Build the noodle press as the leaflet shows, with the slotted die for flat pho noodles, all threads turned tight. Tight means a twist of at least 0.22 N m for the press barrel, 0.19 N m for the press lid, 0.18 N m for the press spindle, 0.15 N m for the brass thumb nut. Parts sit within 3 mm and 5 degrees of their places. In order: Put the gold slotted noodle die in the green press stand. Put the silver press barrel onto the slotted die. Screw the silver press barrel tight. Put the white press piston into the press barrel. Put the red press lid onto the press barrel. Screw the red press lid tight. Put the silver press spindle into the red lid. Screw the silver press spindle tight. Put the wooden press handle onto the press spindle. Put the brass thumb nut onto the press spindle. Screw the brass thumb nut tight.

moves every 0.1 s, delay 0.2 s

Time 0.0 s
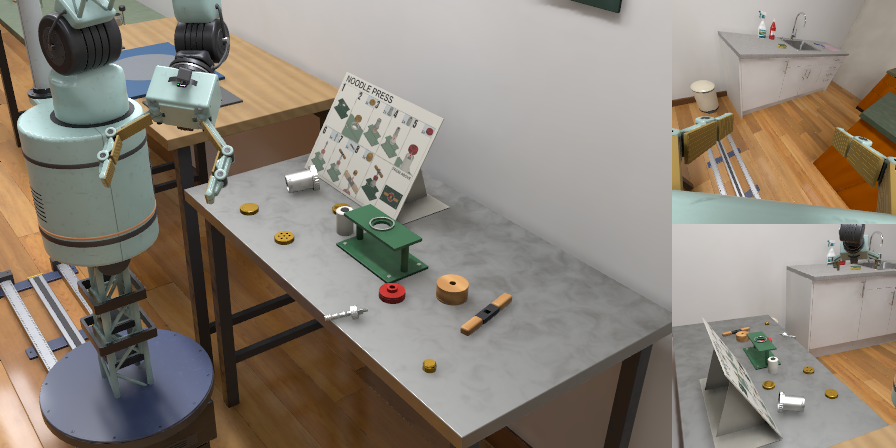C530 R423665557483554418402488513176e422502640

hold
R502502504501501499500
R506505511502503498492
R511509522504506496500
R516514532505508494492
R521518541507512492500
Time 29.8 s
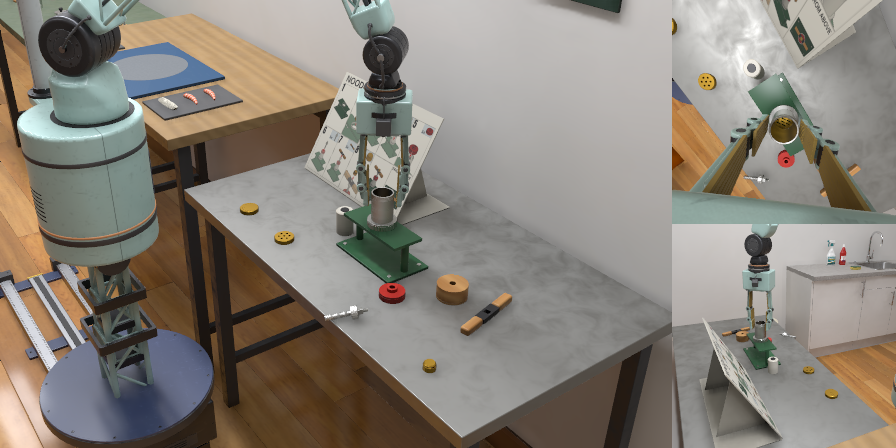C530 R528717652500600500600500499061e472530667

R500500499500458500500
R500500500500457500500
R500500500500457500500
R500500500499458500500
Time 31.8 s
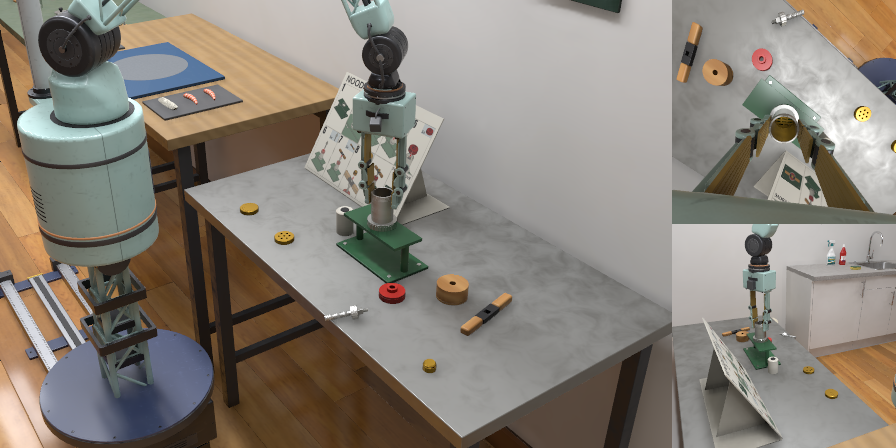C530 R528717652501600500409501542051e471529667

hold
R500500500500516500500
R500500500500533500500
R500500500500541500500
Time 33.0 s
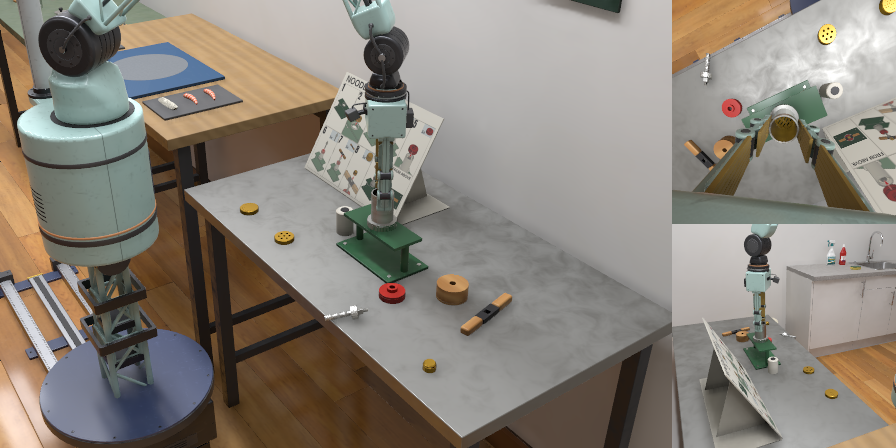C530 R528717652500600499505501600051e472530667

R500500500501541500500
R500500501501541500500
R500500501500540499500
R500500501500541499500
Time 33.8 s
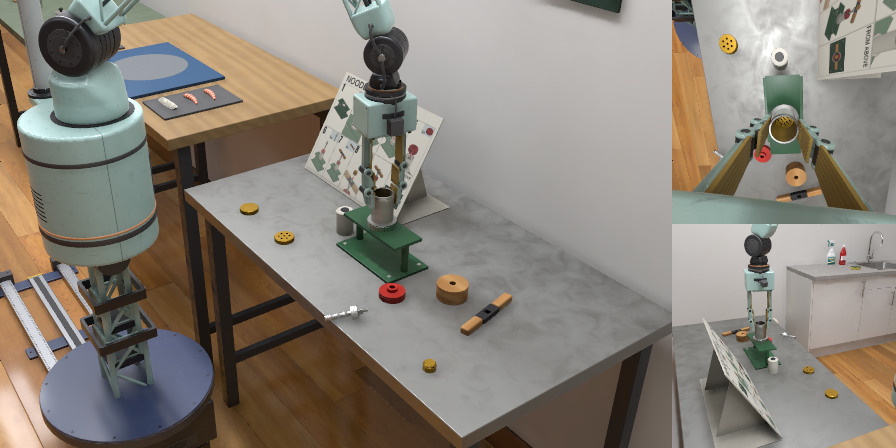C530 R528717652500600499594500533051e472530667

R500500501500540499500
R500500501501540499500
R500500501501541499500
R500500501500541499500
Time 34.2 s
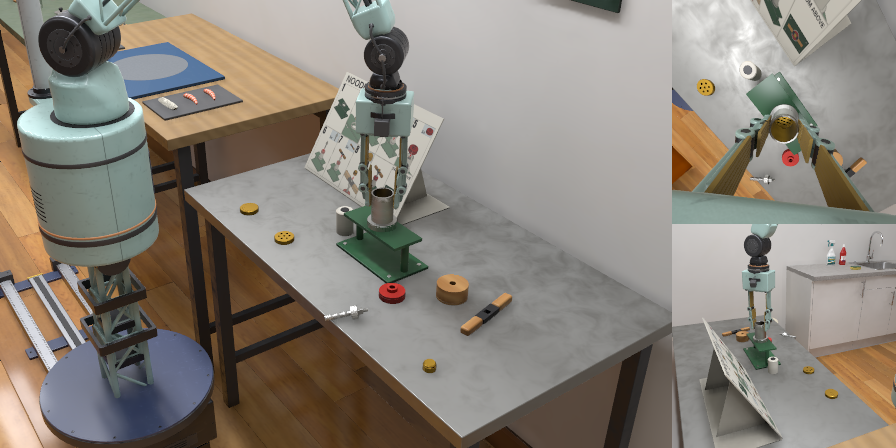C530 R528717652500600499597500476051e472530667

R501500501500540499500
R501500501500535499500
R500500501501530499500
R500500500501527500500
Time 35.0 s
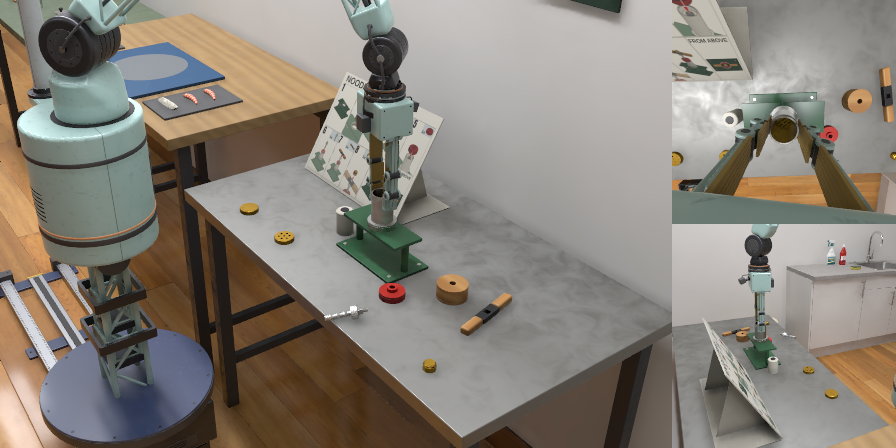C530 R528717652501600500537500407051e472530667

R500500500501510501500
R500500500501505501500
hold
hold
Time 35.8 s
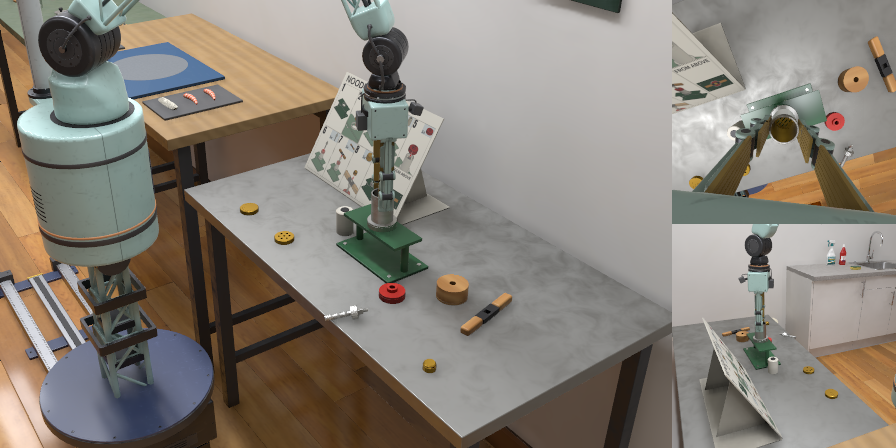C530 R528717652500600500514500401051e472530667

hold
hold
R500500500500490500500
R500500500500480500500
R500500500500476500500
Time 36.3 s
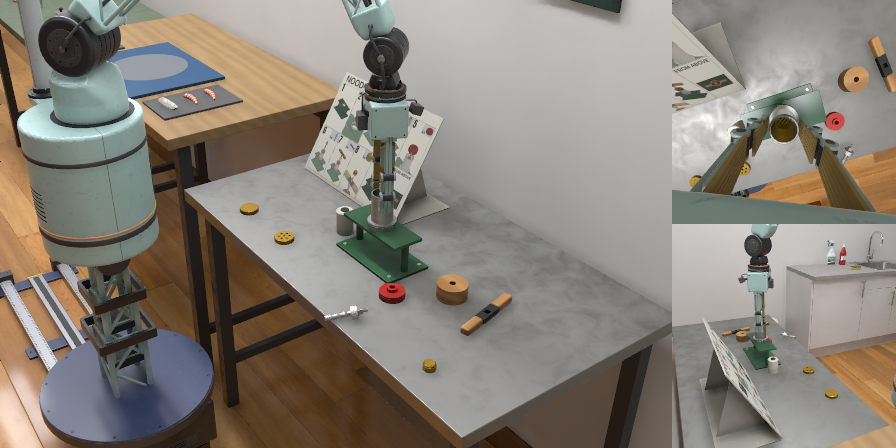C530 R528717652500600500514500401061e472530667

R500500500500477500500
R500500500500483500500
R500500500500491500500
R500500500500497500500
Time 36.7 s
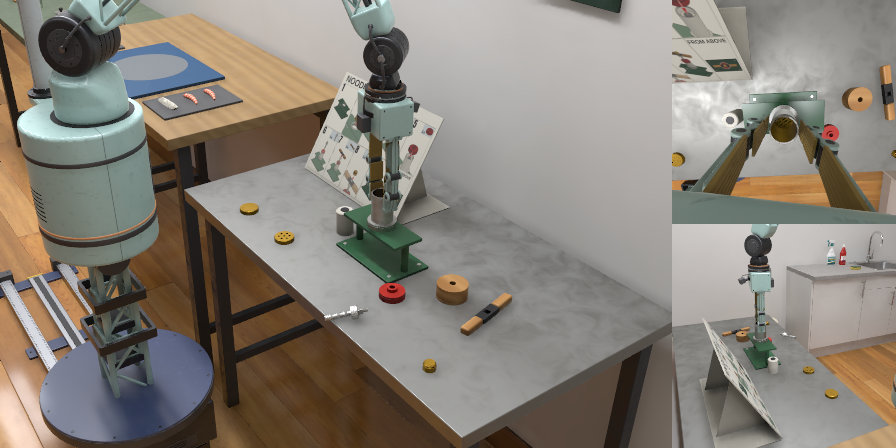C530 R528717652500600500543500410061e472530667

hold
hold
R500500500500500500476
hold
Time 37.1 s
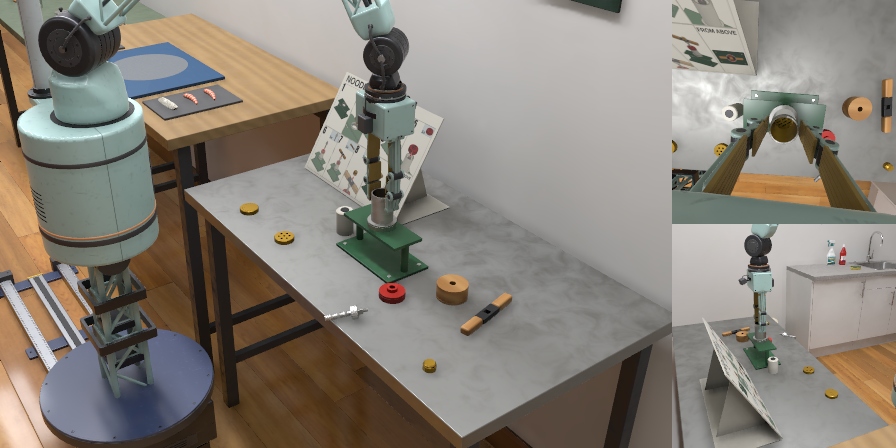C530 R528717652500600500551500414061e472530667

hold
hold
hold
hold
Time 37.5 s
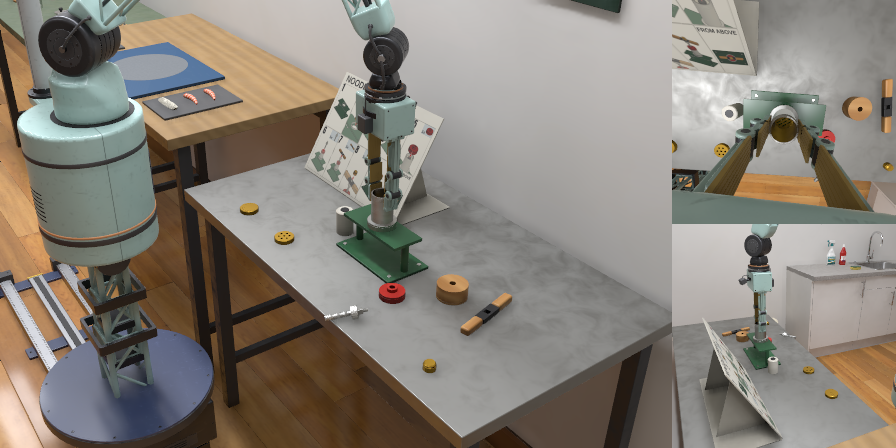C530 R528717652500600500551500414051e472530667

R500500500500510500500
R500501500500520500500
R500501500500524500500
R500501500499524499500
R500500500499519499500
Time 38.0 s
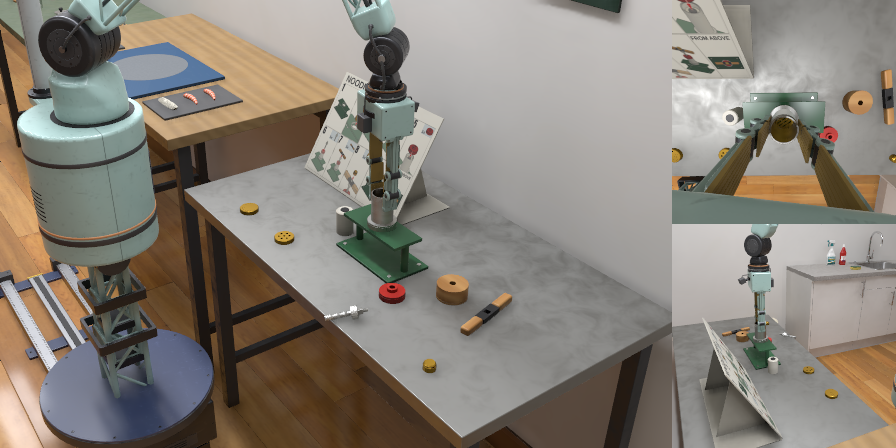C530 R528717652500600500540500408051e472530667

R500500500500511500500
hold
hold
R500500500500501499500
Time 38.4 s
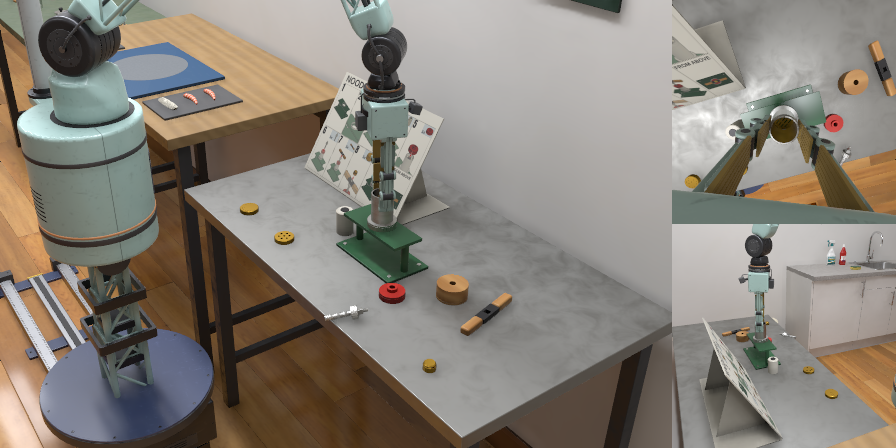C530 R528717652501600499516499401051e472530667

hold
hold
R500500500500500501510
hold
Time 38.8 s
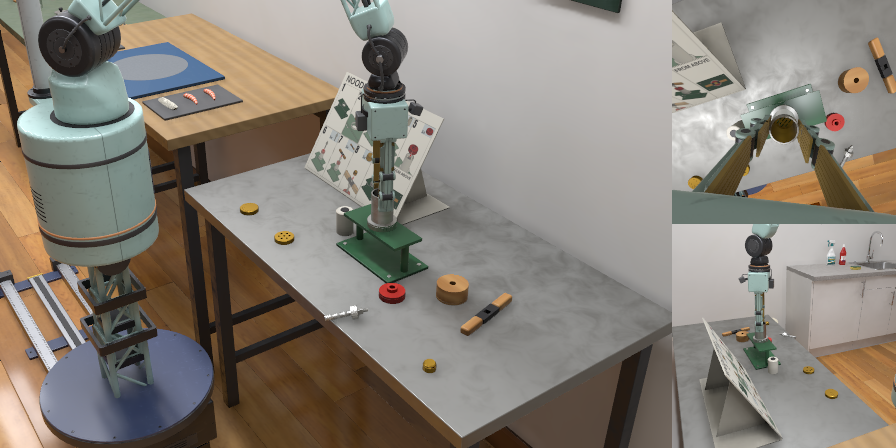C530 R528717652501600500515500401051e472530667

R500500500500500500500
hold
hold
hold
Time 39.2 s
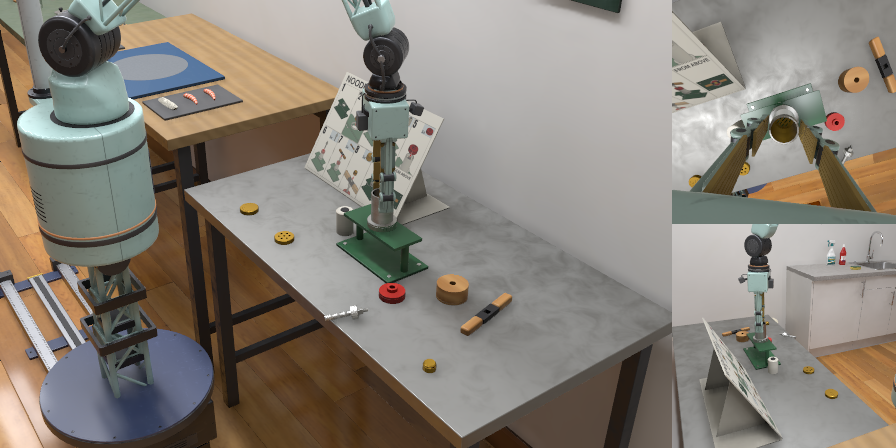C530 R528717652500600500515500401061e472530667

R500500500500484500500
R500500500500468500500
R500500500500460500500
R500500500500460500500
R500500500500460500500
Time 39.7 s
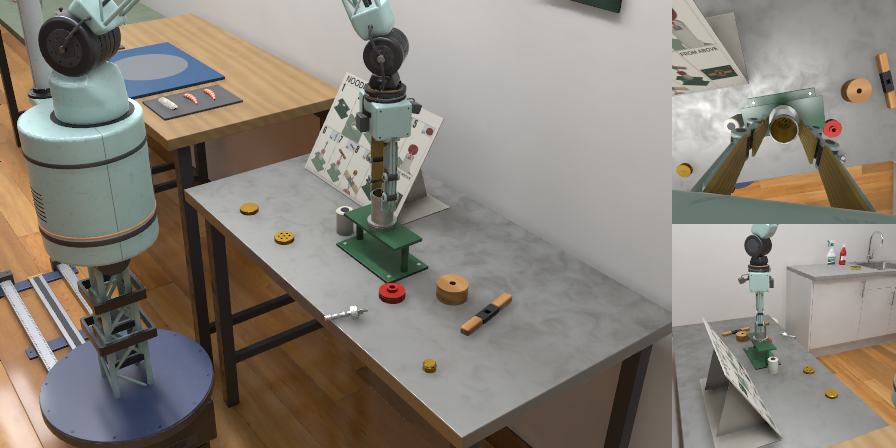C530 R528717652500600500536500407061e472530667

R500500500500460500500
R500500500500460500500
R500500500500460500500
R500500500500460500500
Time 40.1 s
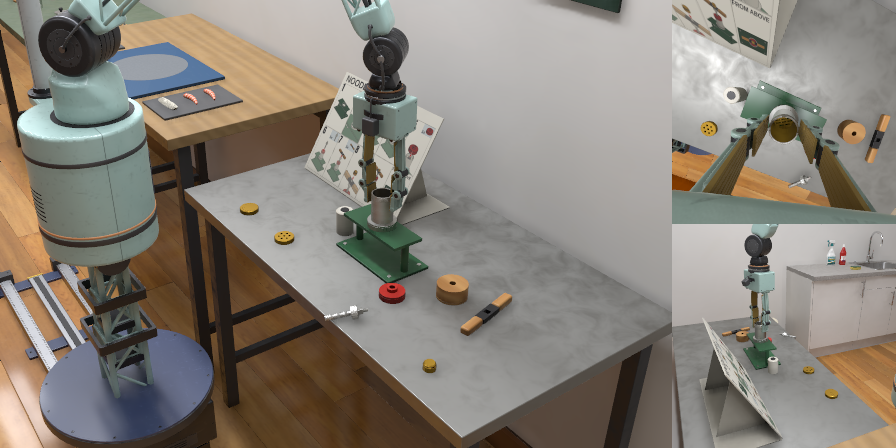C530 R528717652500600500581500442061e472530667

R500500500500460500500
R500500500500460500500
R500500500500461500500
R500500500500461500500
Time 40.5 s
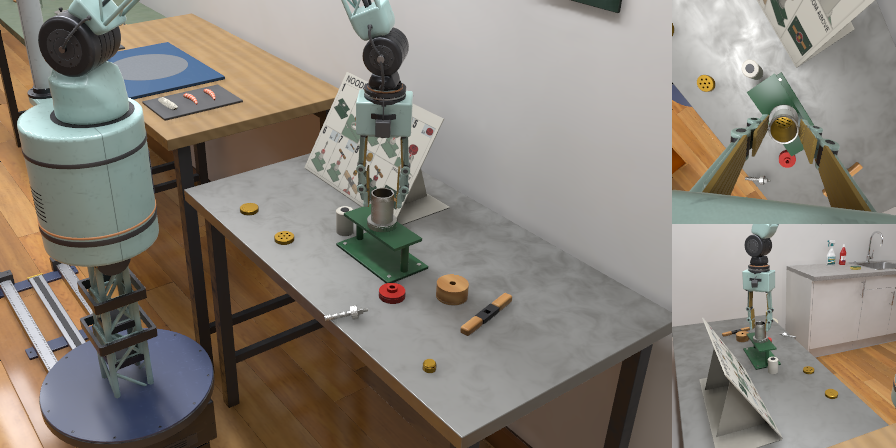C530 R528717652500600500600500496061e472530667

R500500500499460500500
R500500500499460500500
R500500501500460500500
R500500500500460500500
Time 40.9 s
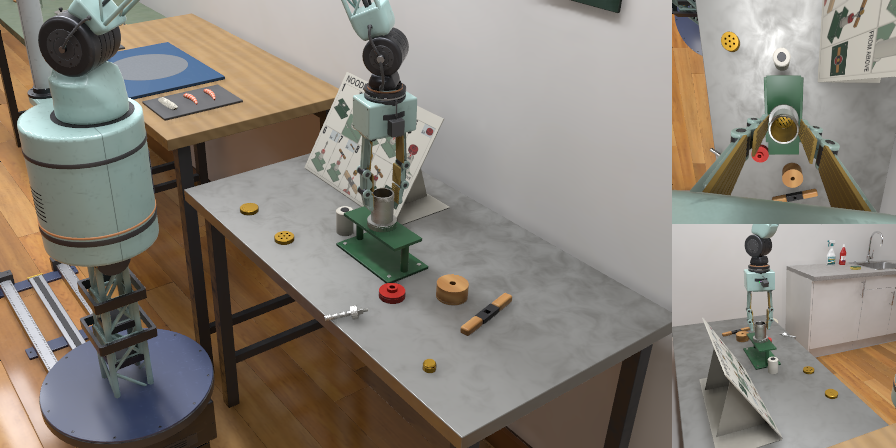C530 R528717652500600500586500551061e472530667

R500500500500460500500
R500500500500460500500
R500500500500463501500
R500500500500475500500
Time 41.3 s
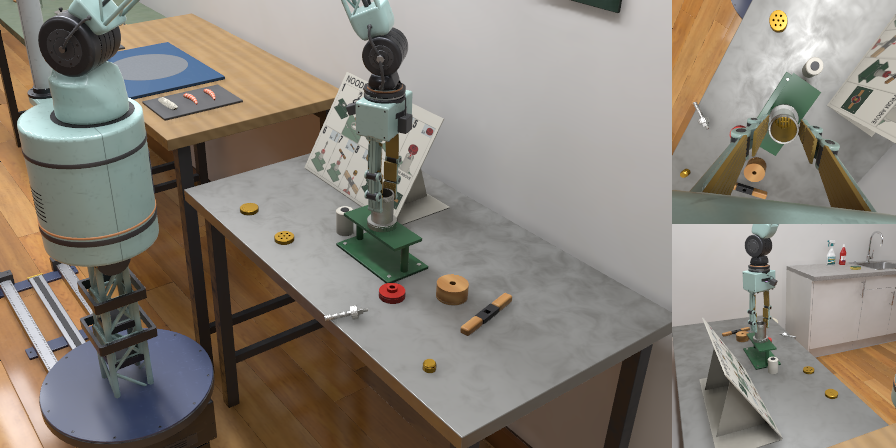C530 R528717652501600500550500586061e472530667

R500500500500488500500
R499500500500496500500
R500500500
hold
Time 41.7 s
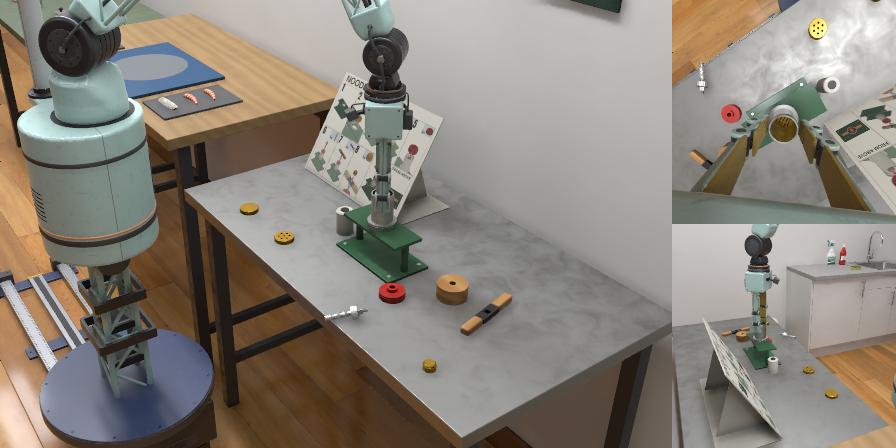C530 R528717652500600500508500600061e472530667

R500500500500501500476
hold
hold
hold
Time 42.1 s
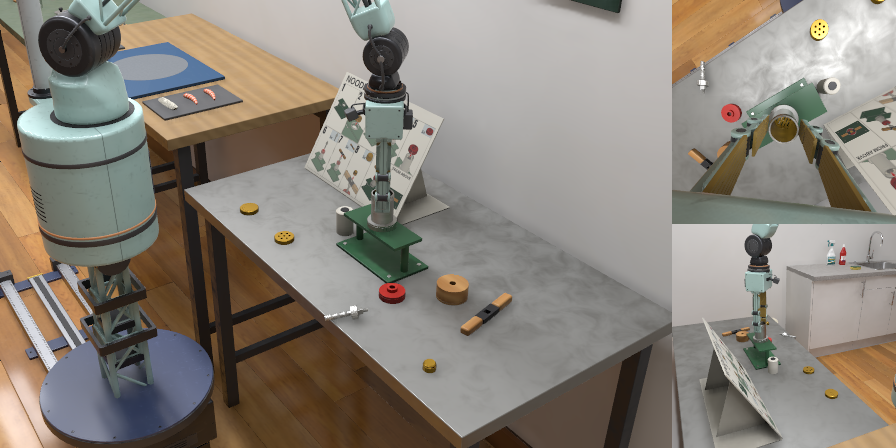C530 R528717652500600500507500600060e472530667

hold
hold
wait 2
R500500500500516500500
R500500500500533500500
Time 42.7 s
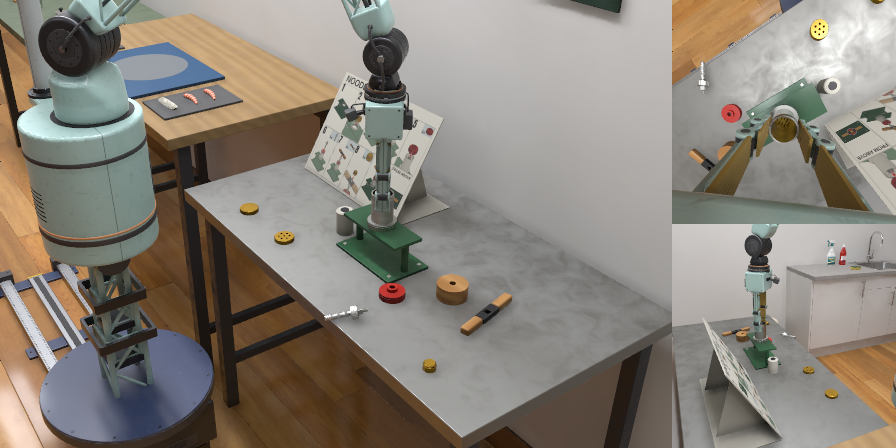C530 R528717652500600500507500600051e472530667

R500500500500542500500
R500500501500544500500
R500500501500544500500
R501501500500544500500
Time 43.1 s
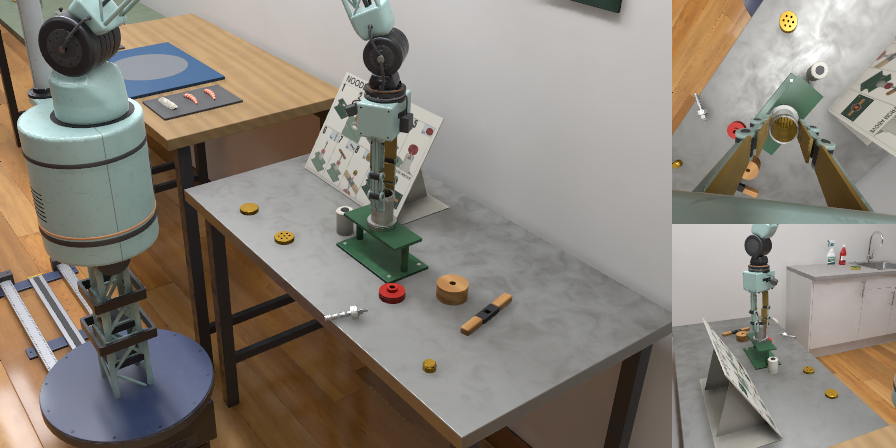C530 R528717652500600500548500588052e472530667

R500501500500543500500
R500501500501544499500
R500501500500543500500
R501501500500543501500
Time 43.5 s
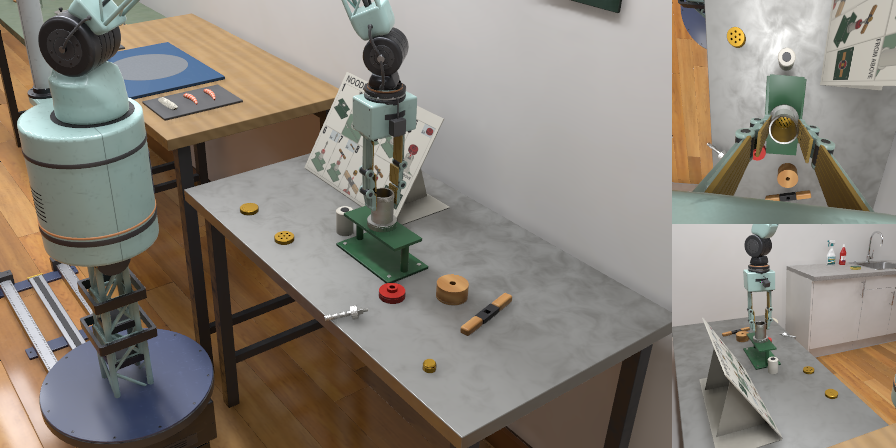C530 R528717652500600500590500544051e472530667

R501501500500544501500
R500501500500543500500
R500500500500543499500
R500500500500543498500
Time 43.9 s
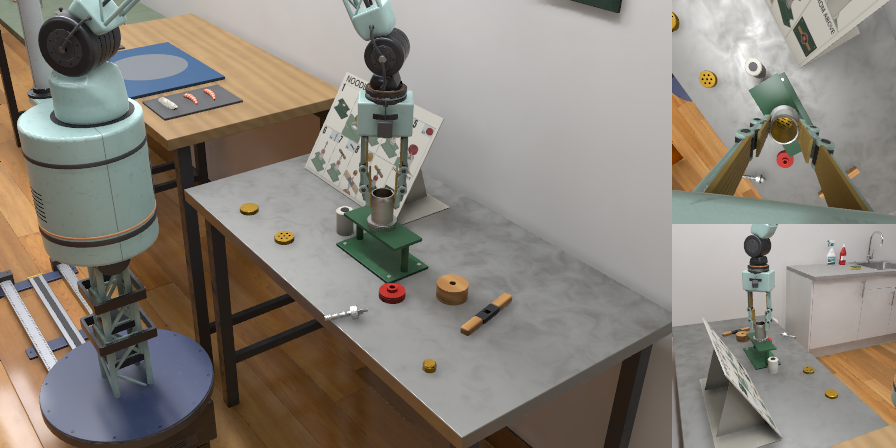C530 R528718652499600500599501486052e472530667

R500500499501543500500
R500500499501543502500
R500500500500535500500
R500500500499529498500
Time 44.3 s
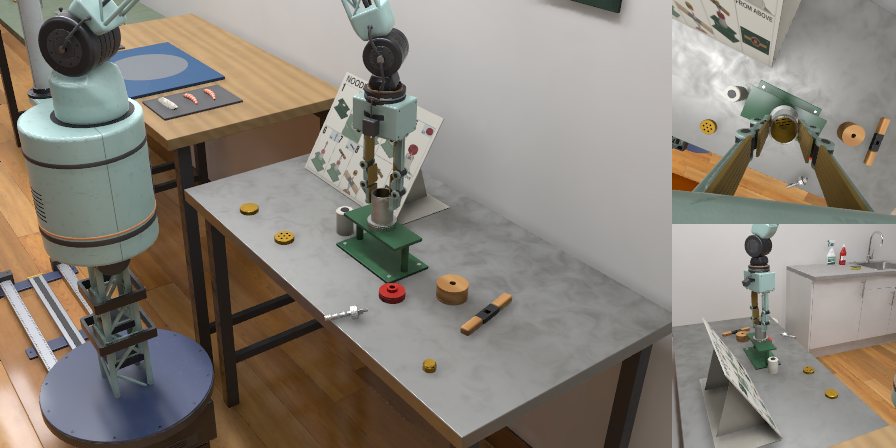C530 R528718652500600500579500438051e472530667

R500500500499525499500
R500500500500523501500
R500500500501523501500
R500500500501524500500
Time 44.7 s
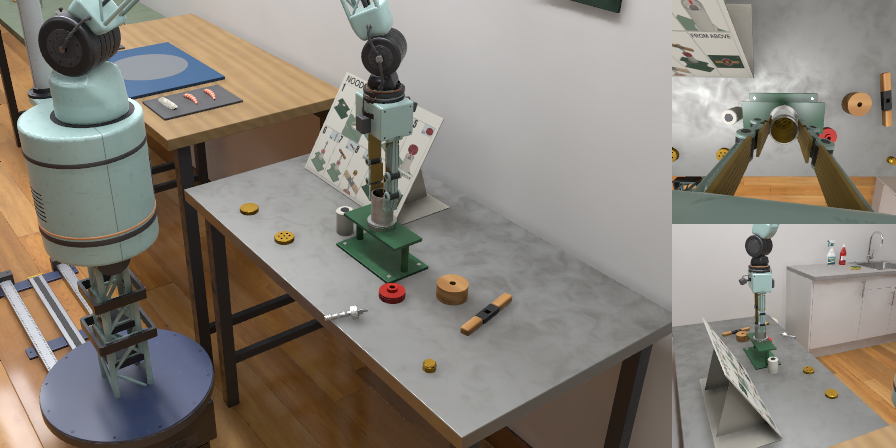C530 R528718652501600499545499411051e472530667

R499501500500517499500
R499501500499509499500
R500500500499504500500
R500500500
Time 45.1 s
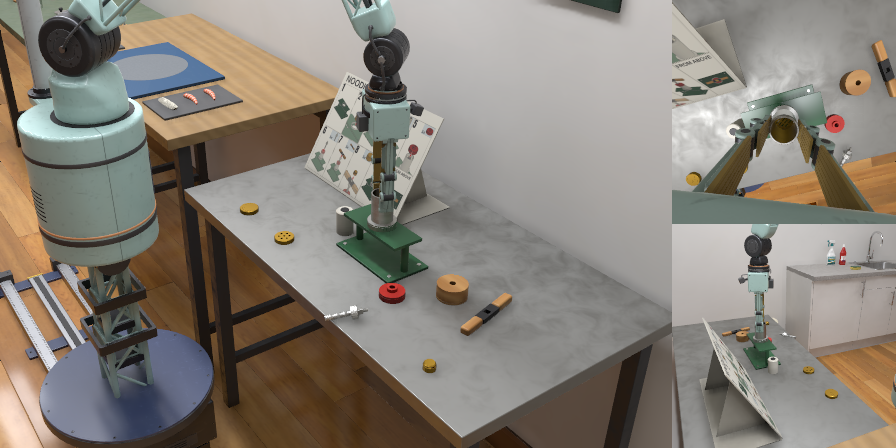C530 R528718652500600500517500402051e472530667

hold
hold
R500500500501500499510
hold
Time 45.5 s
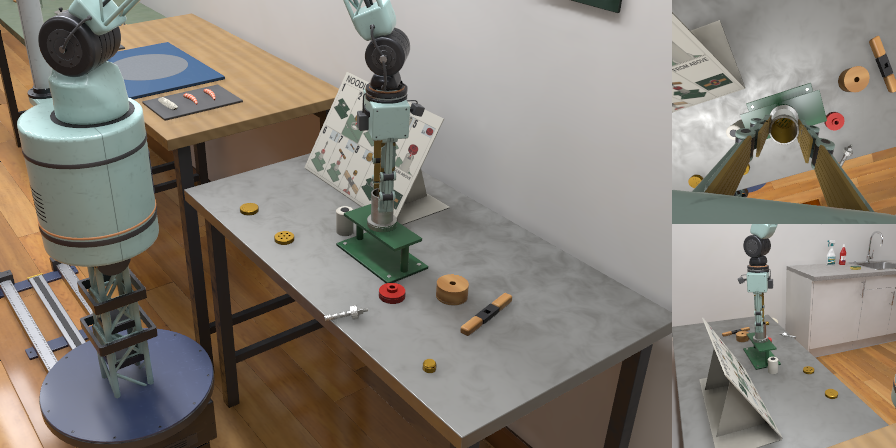C530 R528718652499600499515499401051e472530667

R500500500500500500500
hold
hold
hold
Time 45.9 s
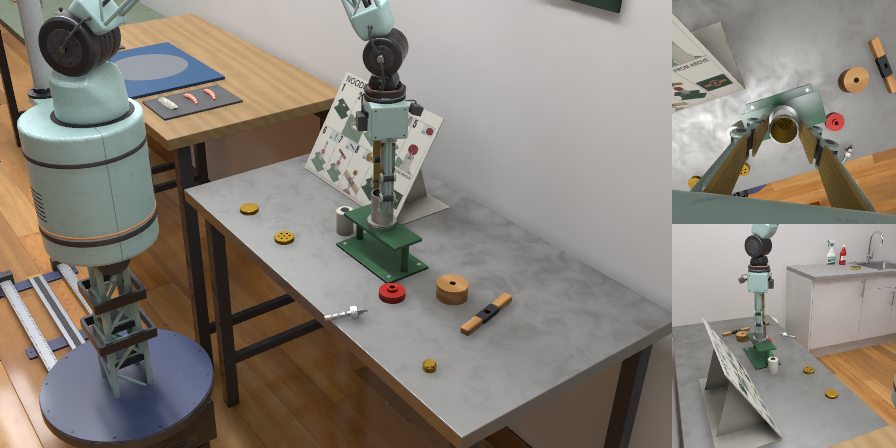C530 R528718652500600500515500401061e472530667

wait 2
R500500500500486500500
R500500500500471500500
R500500500500463500500
R500500500500463500500
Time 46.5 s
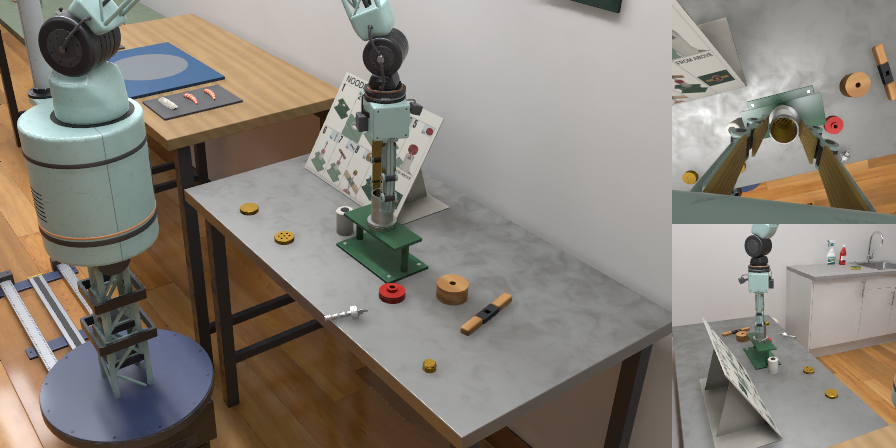C530 R528718652500600500527500404061e472530667

R500500500500464500500
R500500500500466500500
R500500500500477500500
R500500500500488500500
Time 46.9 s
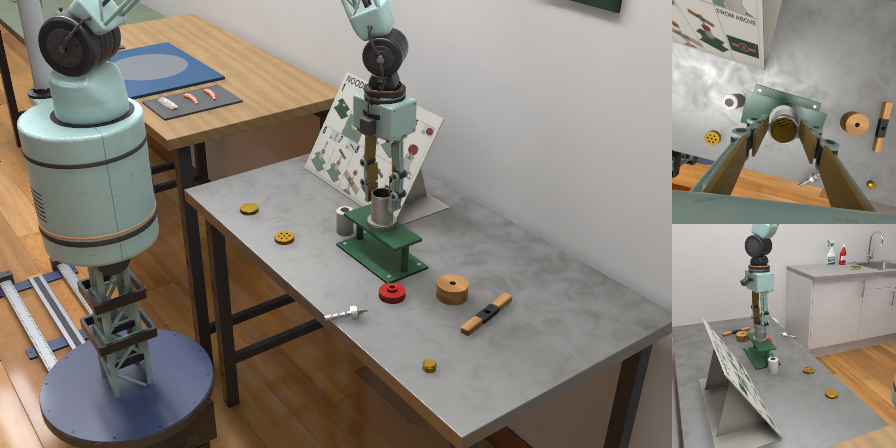C530 R528718652500600500572500431061e472530667

hold
hold
hold
R500500500500500500476
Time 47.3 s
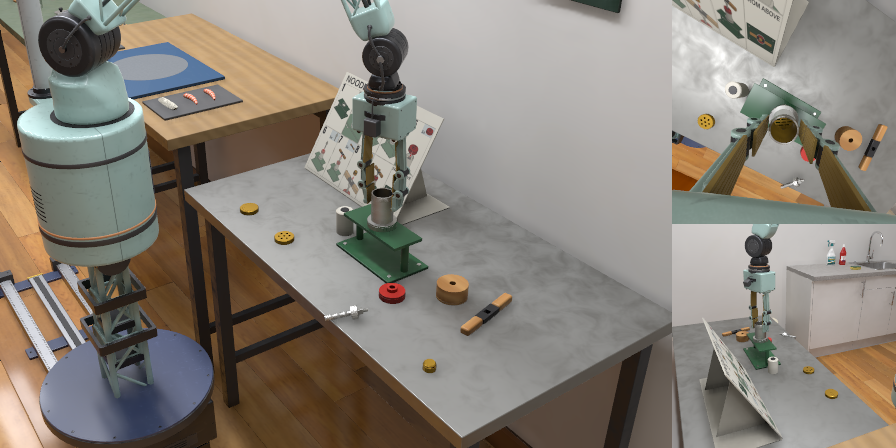C530 R528718652501600500583500444061e472530667

hold
hold
hold
hold
hold
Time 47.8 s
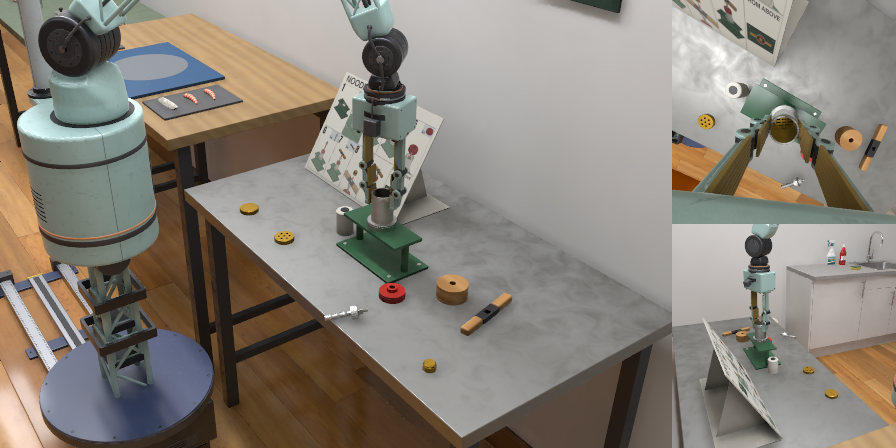C530 R528718652500600500583500444051e472530667

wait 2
R500501500500517500500
R500501500500532500500
R500500500500534500500
R500500500500529500500
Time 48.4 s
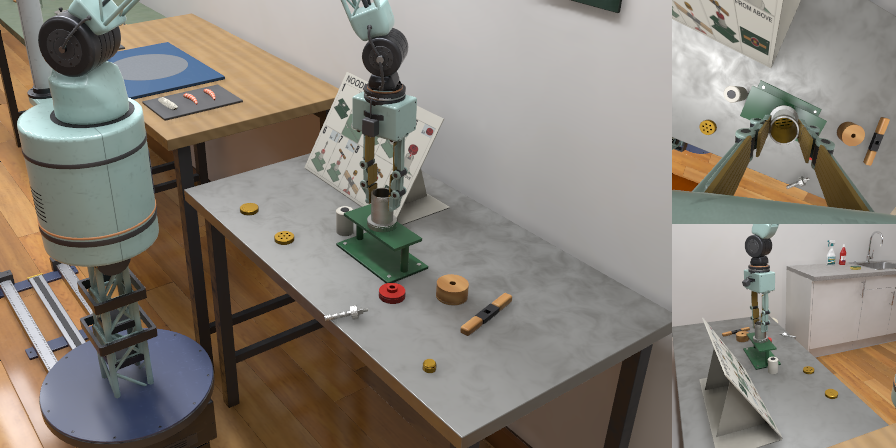C530 R528718652500600500574500432051e472530667

R500500500500525500500
R500500500500524500500
R500501500500523500500
R500501500500523500500
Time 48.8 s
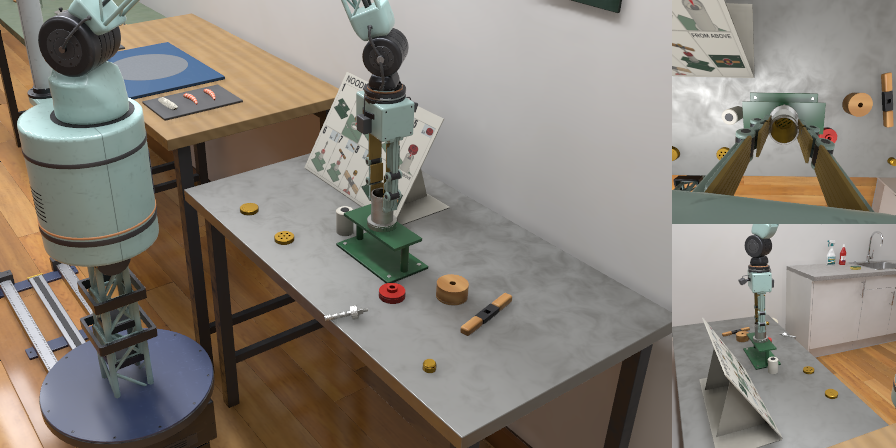C530 R528718652500600500543500409051e472530667

R499501500500517500500
R499500500500510500500
hold
R500500500500502500500
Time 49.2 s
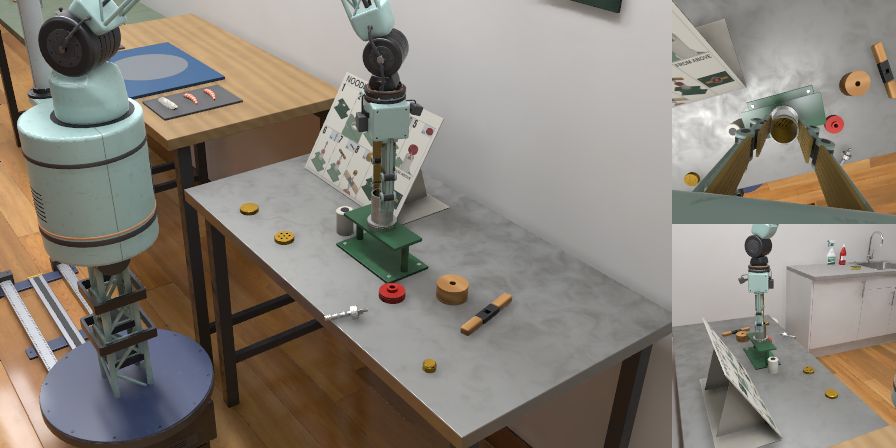C530 R528718652500600500518500402051e472530667

hold
hold
R500500500500501500510
hold
hold
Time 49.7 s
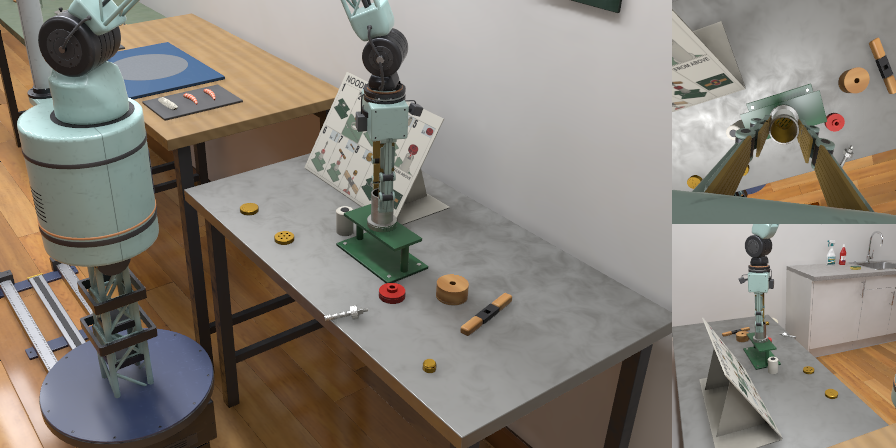C530 R528718652501600500516500401051e472530667

hold
hold
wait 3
R500500500500482500500
R500500500500465500500
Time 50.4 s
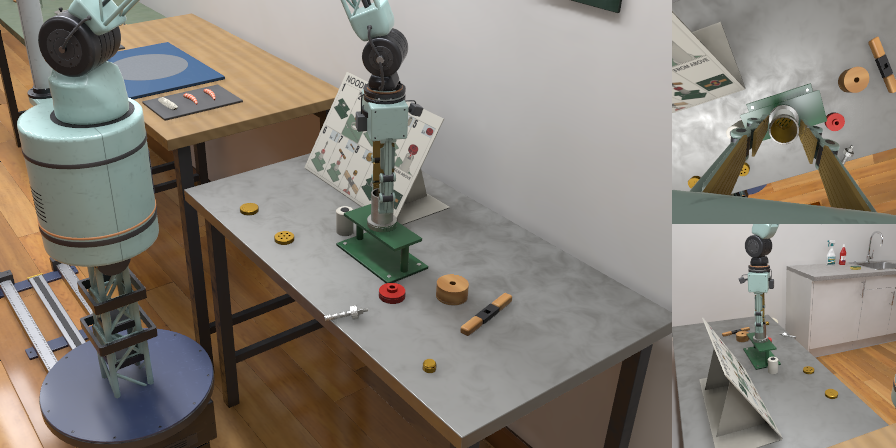C530 R528718652501600500515500401061e472530667

R500500500500457500500
R500500500500457500500
R500500500499457500500
R500500500499457500500
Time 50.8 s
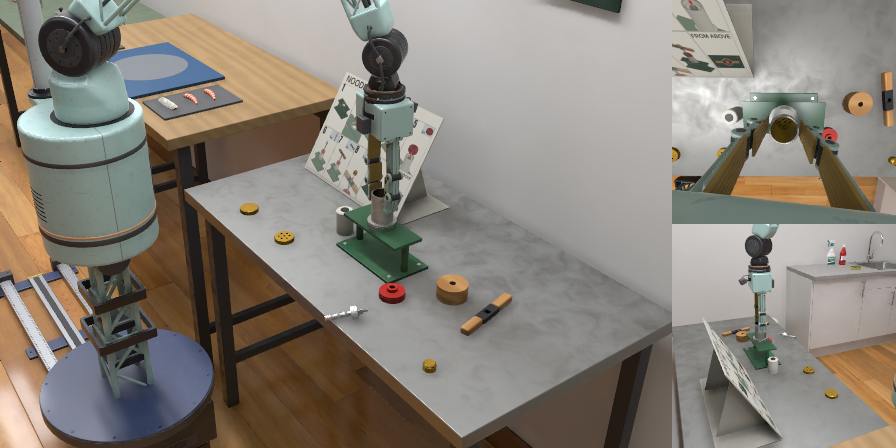C530 R528718652501600500552500414061e472530667

R500500501500457501500
R500500500500457501500
R500501500500457500500
R500500500500457500500
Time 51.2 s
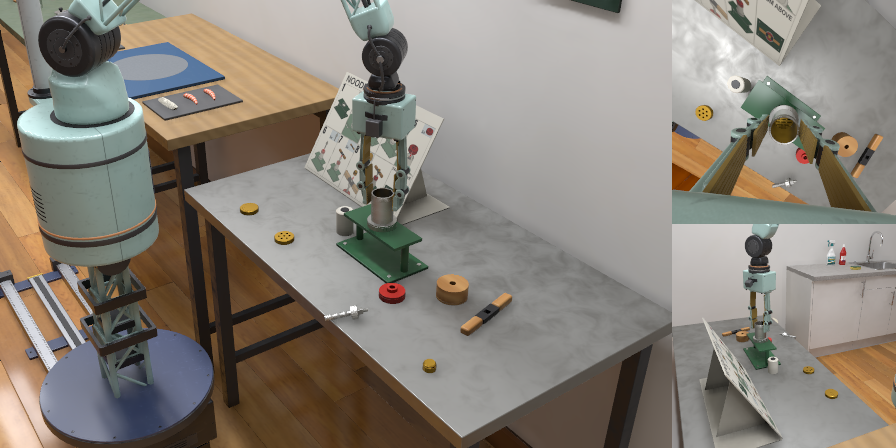C530 R528718652500600500592500461061e472530667

R500500500500457500500
R501500500500457500500
R500500500500457500500
R500500500500460500500
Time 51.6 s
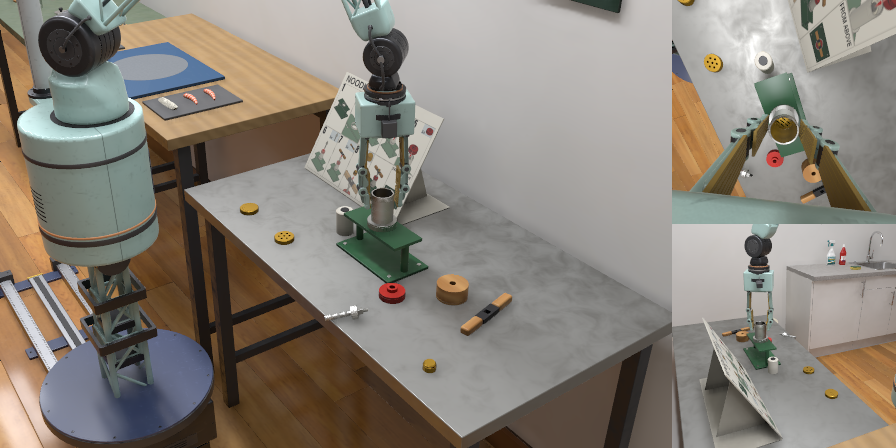C530 R528718652500600500598500522061e472530667

R500500500500473500500
R500500500500487500500
R500500500500496500500
hold
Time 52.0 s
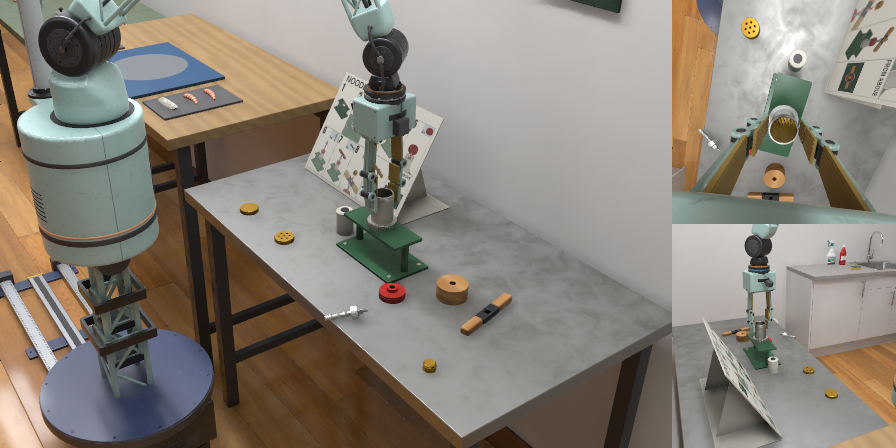C530 R528718652500600500573500569061e472530667

hold
R500500500500500500476
hold
hold
hold
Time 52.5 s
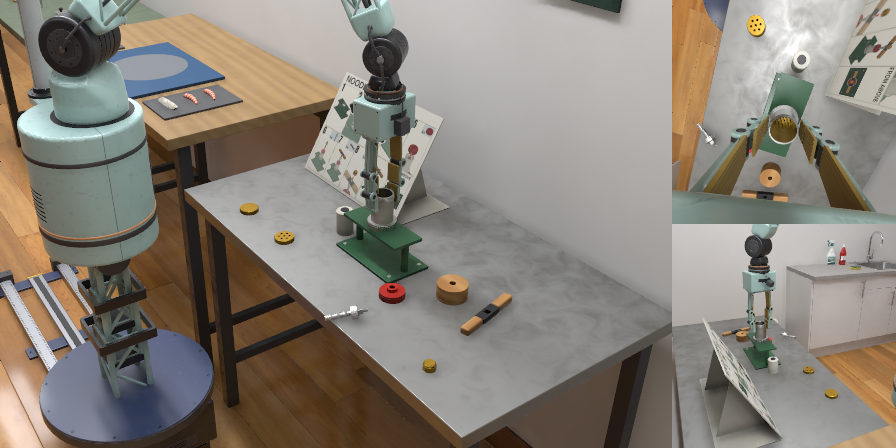C530 R528718652500600500570500572061e472530667

hold
hold
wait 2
R500500500500516500500
R500500500500532500500
